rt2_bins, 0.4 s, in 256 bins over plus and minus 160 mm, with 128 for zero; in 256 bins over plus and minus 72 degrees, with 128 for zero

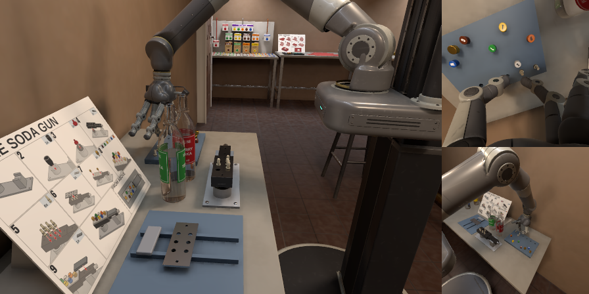R 672 -74 95, 2 8 -100, 27 96 8, 22, tips 0 -24 176, 30 122 159, 0 21 178, -30 123 159. Base. Camera 298 879 451, 15 -91 -39, -98 -17 2

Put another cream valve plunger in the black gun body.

0 136 144 111 129 128 125 219 128 128 128 128 128 128 128 128 128 128 128 128 128 128 128
